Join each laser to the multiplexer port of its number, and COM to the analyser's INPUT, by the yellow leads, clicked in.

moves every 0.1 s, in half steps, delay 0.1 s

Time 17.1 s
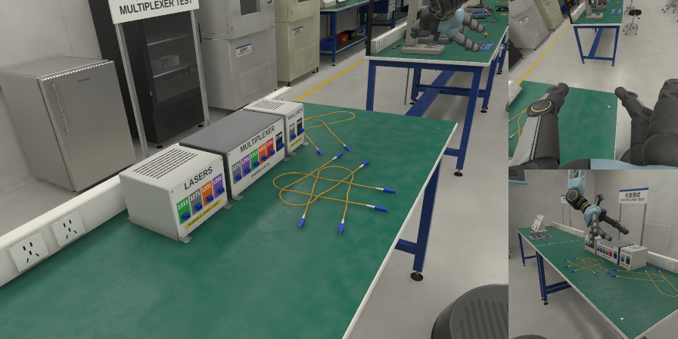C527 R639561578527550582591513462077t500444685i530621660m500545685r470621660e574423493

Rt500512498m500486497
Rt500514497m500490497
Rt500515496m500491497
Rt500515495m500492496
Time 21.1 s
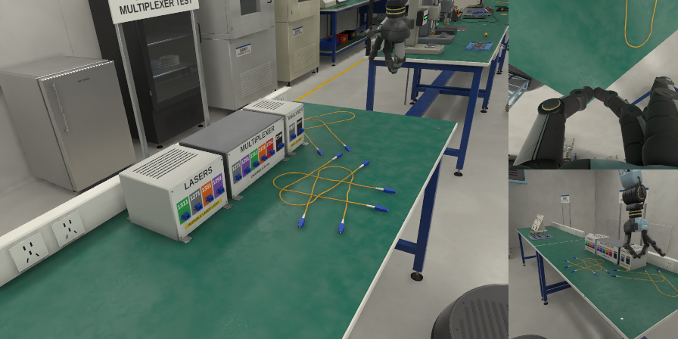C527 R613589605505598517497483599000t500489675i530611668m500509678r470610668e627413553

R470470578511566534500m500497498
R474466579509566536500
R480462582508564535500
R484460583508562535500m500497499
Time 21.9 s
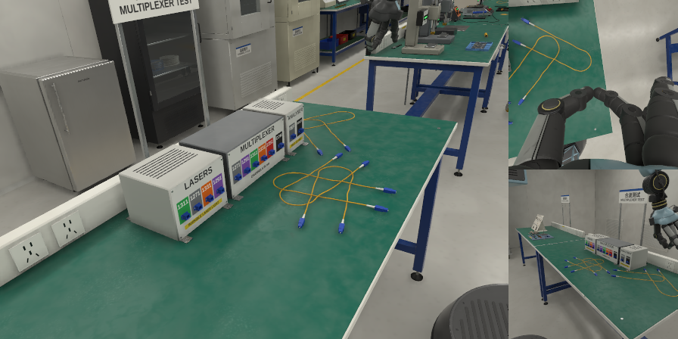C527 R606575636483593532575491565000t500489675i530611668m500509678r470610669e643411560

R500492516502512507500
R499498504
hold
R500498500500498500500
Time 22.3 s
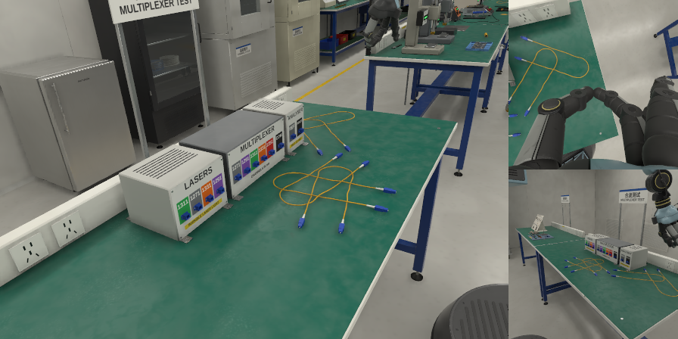C527 R605574638482592534579493561000t500489675i530611668m500509678r470610669e644411560

hold
hold
hold
hold
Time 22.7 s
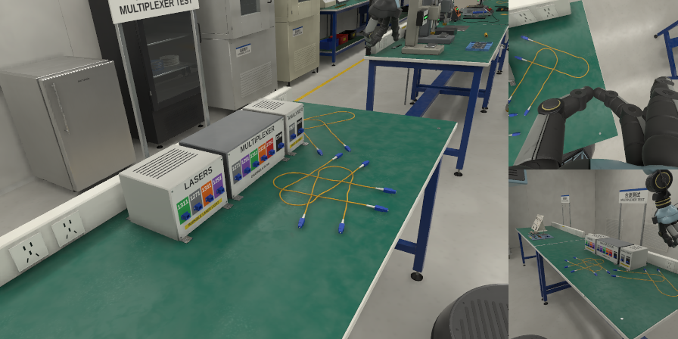C527 R606574638482593533578493562000t500489675i530611668m500509678r470610669e645411560

hold
R501506498e504506501
R498514499e504514501
R500524500e502524501
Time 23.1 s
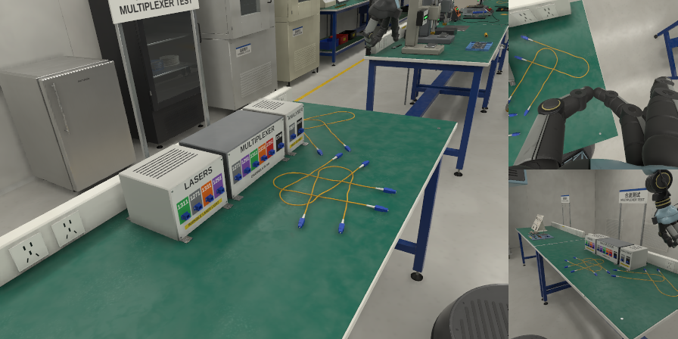C527 R606576638482593533578493562000t500489675i530611668m500509678r470610669e645412560

R500532500e500532500
R501542498e500542500
R501550498e499550502
R500552500e497552503
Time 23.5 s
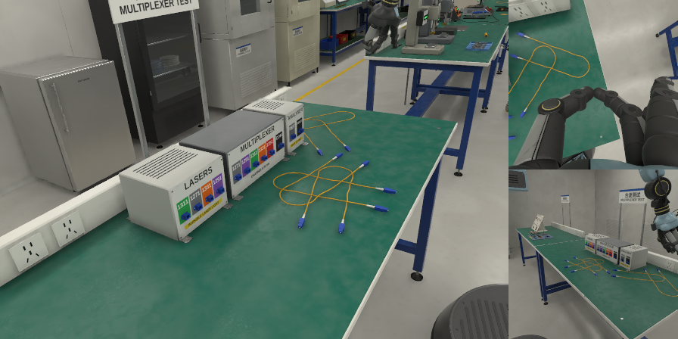C527 R606584638482593533578493562000t500489675i530611668m500509678r470610669e645420561

R500548500e499548502
R500546500e500546500
R500544500e500546500
R500546500e500546500
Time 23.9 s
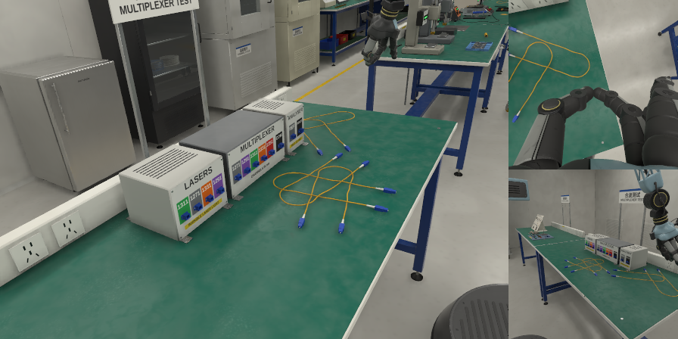C527 R606594638482593533578493562000t500489675i530611668m500509678r470610669e645430561

R500544500e500546500
R500546500e500546500
R500542500e500544500
R500542500e500542500
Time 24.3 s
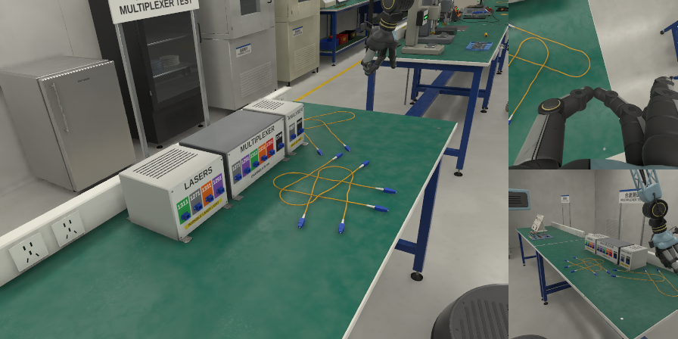C527 R606603638482593533578493562000t500489675i530611668m500509678r470610669e645439561

R500540500e500540500
R501540498e500540500
R500540500e500540500
R500540500e500540500
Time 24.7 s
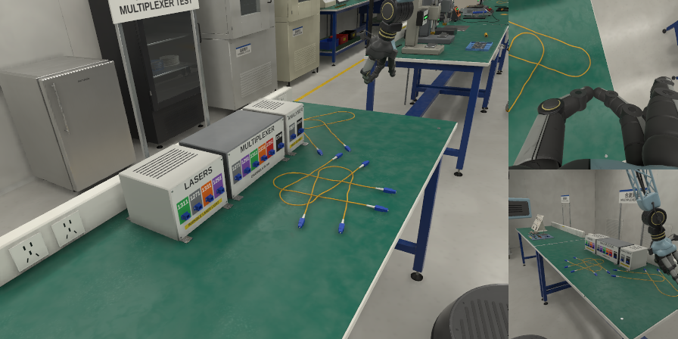C527 R606611638482593533578493562000t500489675i530611668m500509678r470610669e645448561

R500540500e500540500
R500538500e501540498
R500544497e500544500
R498542499e500542500
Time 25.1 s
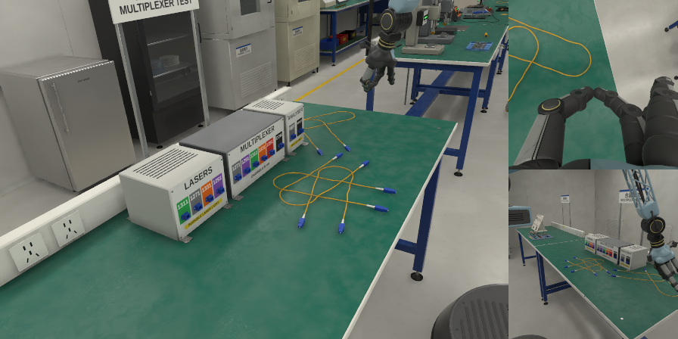C527 R606620638482593533578493562000t500489675i530611668m500509678r470610669e645456561

R500542500e500542500
R500540500e501540498
R501542498e500544500
R500544500e500544500
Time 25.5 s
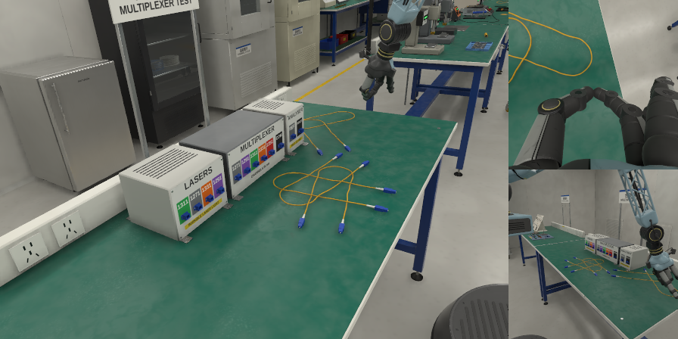C527 R606628638482593533578493562000t500489675i530611668m500509678r470610669e645465561

R500544500e500544500
R500544500e500544500
R500538500e501540498
R500532500e501536496
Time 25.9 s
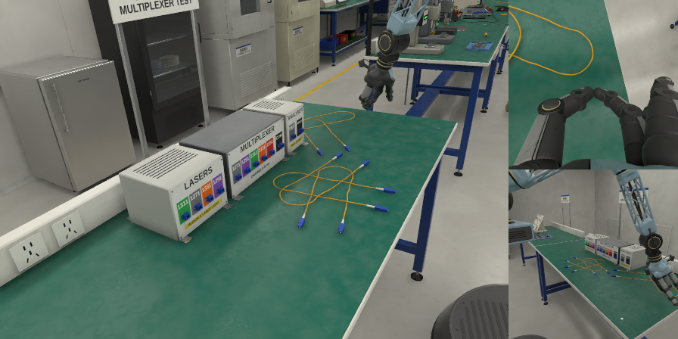C527 R606637638482593533578493562000t500489675i530611668m500509678r470610669e645473561

R500522500e501526496
R500512500e501516498
hold
Rt500502499
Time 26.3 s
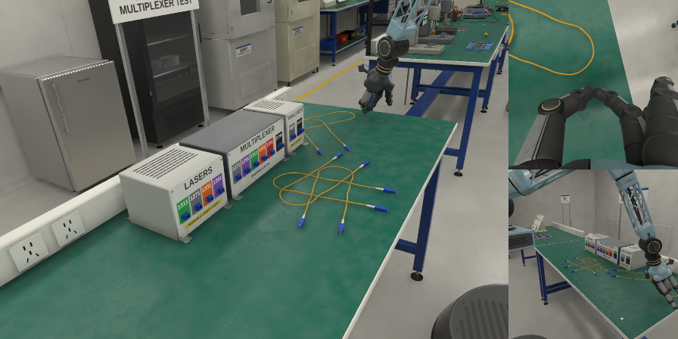C527 R606640638482593533578493562000t500489675i530611668m500509678r470610669e645477560

hold
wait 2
R495502503
R488502511
R479502519
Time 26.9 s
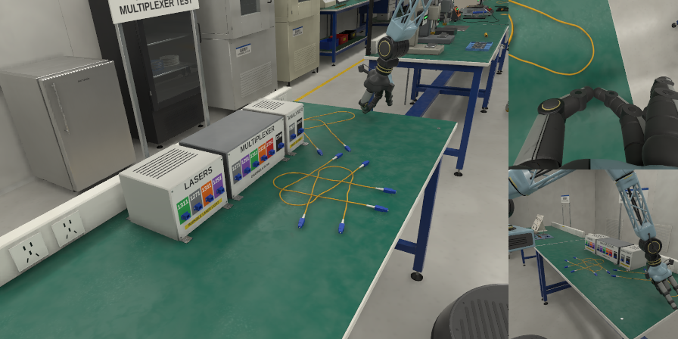C527 R605640638482593533578493562000t500489675i530611668m500509678r470610669e645478561

R473500527
R470500530
R470502530
R477506522
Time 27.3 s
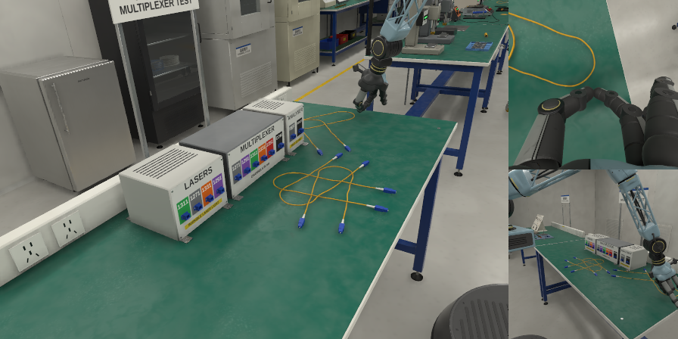C527 R600640644482593533578493562000t500489675i530611668m500509678r470610669e642482561

R483504517
hold
R499502502
hold
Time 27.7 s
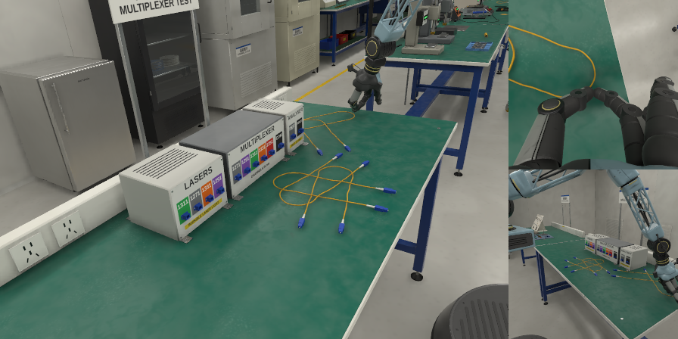C527 R597641647482593533578493562000t500489675i530611668m500509678r470610669e641484562

hold
hold
hold
R498504499500502503500
R498508499
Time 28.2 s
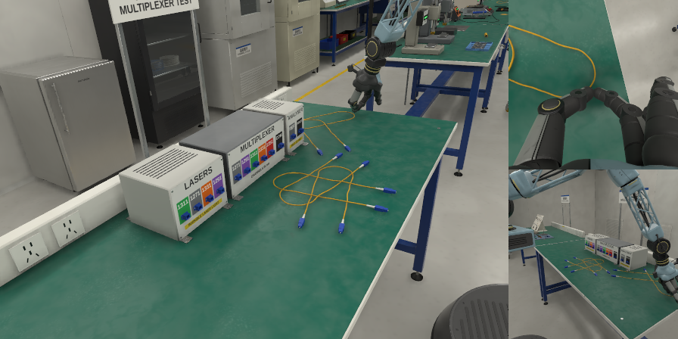C527 R597642647482592534579493561000t500489675i530611668m500509678r470610669e641484562

R500510500
R500508500
R500508500
R500510500
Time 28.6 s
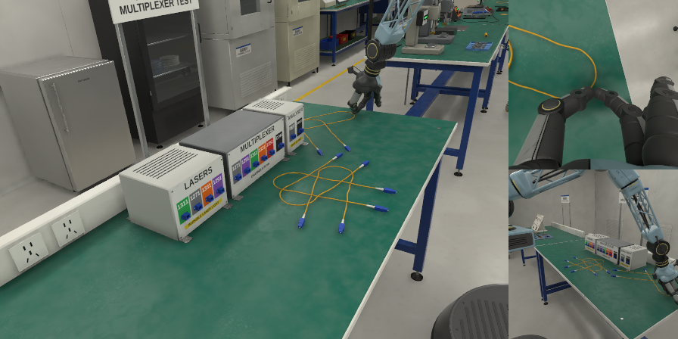C527 R597644646481592534579494561000t500489675i530611668m500509678r470610669e641485563

R502510501
R500510500
R500500500t500508497i500506495m500487495r500507495
Rt500521489m500468481r500506495
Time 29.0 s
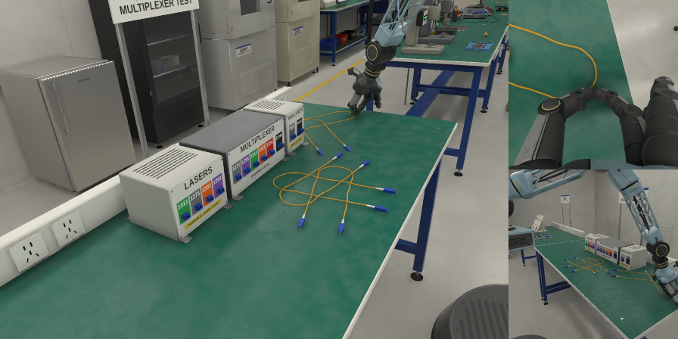C527 R597645646481592534579494561000t500490675i530611668m500509678r470611668e641486563

Rt500533480i500504497m500452464r500503498
Rt500534478i500501499m500451461r500498502
Ri500499500r500492505
R500498500i500499501r500494504
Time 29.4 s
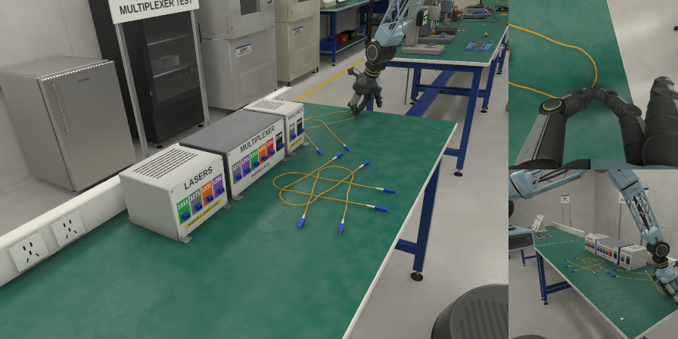C527 R597645647481592534579494561000t500492674i530608670m500508677r470612668e641486563

Rm500450462r500494504
R500500500t500533479i500502498r500493504
R501502498t500529483i500498501m500455468r500492505
R507504498t500523486i500494503m500462475r500492505
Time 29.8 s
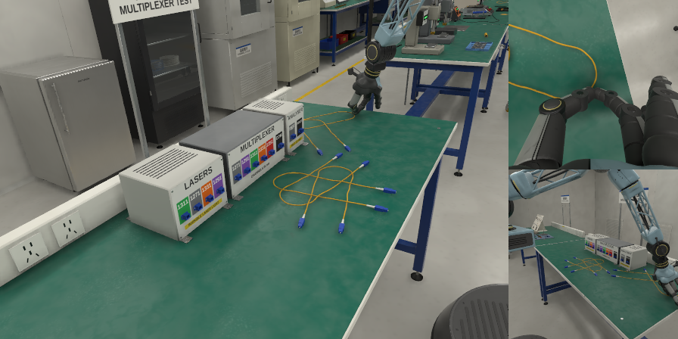C527 R597645647481592534579494561000t500492674i530604673m500508677r470603673e641486563

R513504493t500519490i500496503m500468481r500491504
R527504486t500527483i500503498m500457469r500496502
R539504478t500532479i500507495m500450462r500500499
R548504472i500506496r500500499
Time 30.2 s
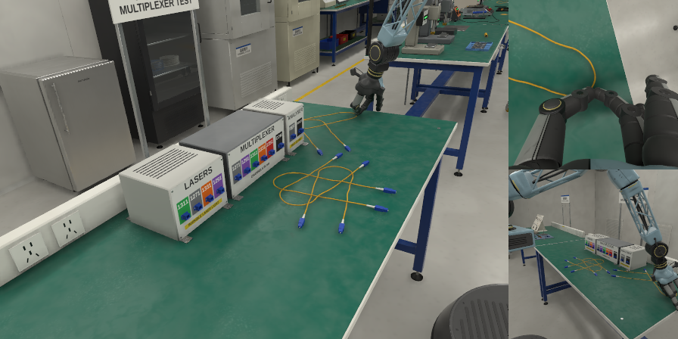C527 R601645644481592534579494561000t500492674i530601674m500508677r470597676e644484563

R554502469t500532479i500500499
R555502467t500533479i500496502r500497501
R558504467i500495502
R556504466i500495502
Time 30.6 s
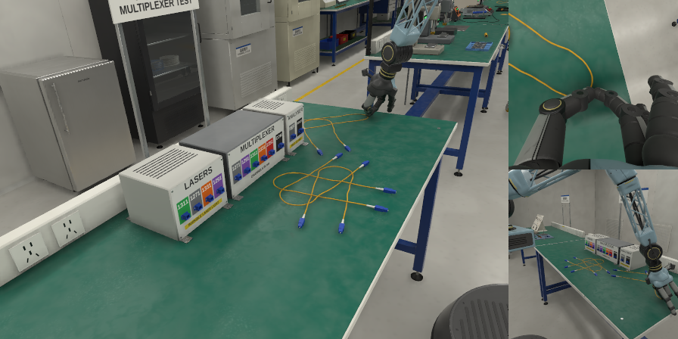C527 R612645638481592534579494561000t500493674i530600674m500508677r470595676e651480564

R556504466i500496502
R558504467i500496502
R558502467i500497501
R558504467
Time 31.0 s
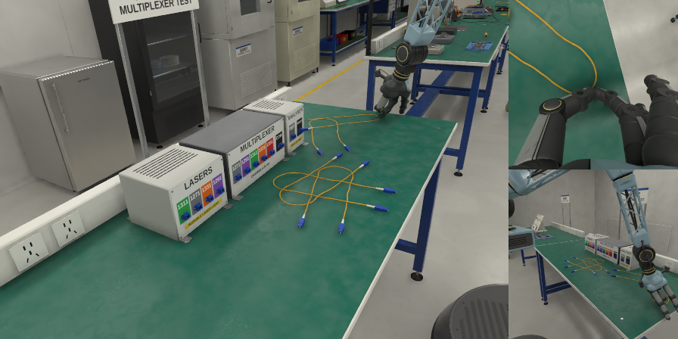C527 R623645632481592534579494561000t500493674i530595676m500508677r470594676e659476564

R555504467
R556502469
R558502467
R558504467
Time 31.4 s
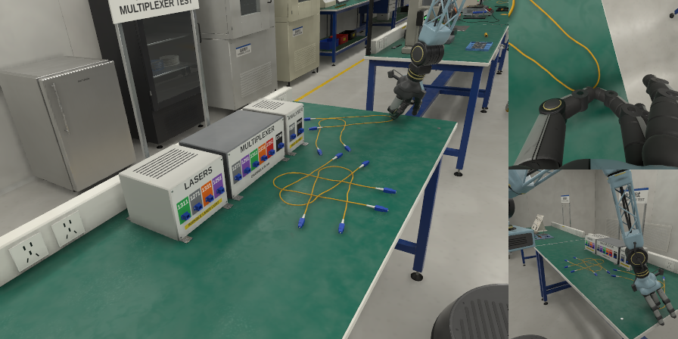C527 R634645625481592534579494561000t500493674i530594676m500508677r470594676e667473564

R558504467
R558502467
R558502467
R551502469
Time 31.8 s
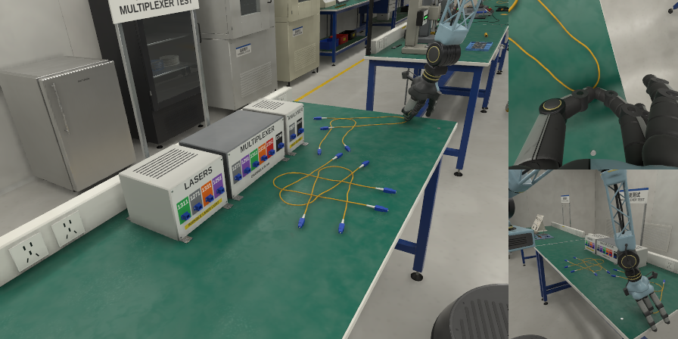C527 R645645619481592534579494561000t500493674i530594676m500508677r470594676e676470564

R544502474
R535502479
R525502485
hold
